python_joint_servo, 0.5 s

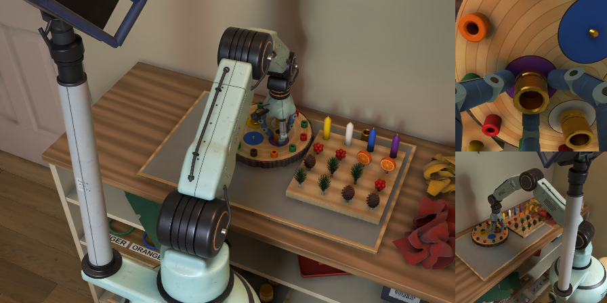R joints -6 46 81 -1 46 -28, 577 67 60, 1 0 -100, 81 58 1, 37, tips 0 -26 146, 23 13 147, -23 13 146. Torso joints 296. Base. Camera -690 -456 1258, 64 35 -68, 45 -89 -4
arm.servo_j([-0.113, 0.803, 1.412, -0.018, 0.805, -0.496])
arm.gripper.move(0.037)
arm.move_thumb(0.000, -0.026, 0.146)
arm.move_index(0.023, 0.013, 0.147)
arm.move_middle(-0.023, 0.013, 0.146)
torso.move(0.296)
base.move(0.000, 0.000, 0.000)

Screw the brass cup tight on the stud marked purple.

arm.servo_j([-0.112, 0.802, 1.416, -0.018, 0.801, -1.611])
arm.move_middle(-0.022, 0.013, 0.146)
